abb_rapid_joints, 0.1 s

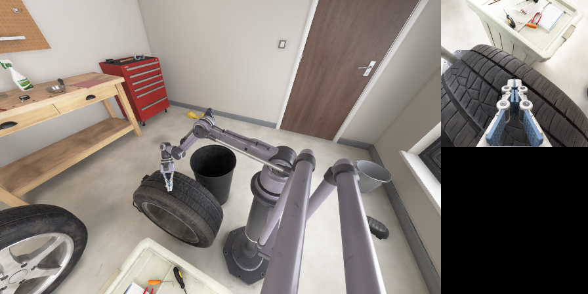R joints 4 83 140 32 112 52, 513 82 672, -34 51 -79, 78 63 7, 0. Camera 36 403 1396, 33 -69 -64, -90 -43 0
MoveAbsJ [3.8,82.8,139.8,31.8,111.8,52.1], vmax, fine, tool0;
g_MoveTo 0.0;

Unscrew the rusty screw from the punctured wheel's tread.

MoveAbsJ [3.7,83.4,140.2,30.4,110.5,51.8], vmax, fine, tool0;
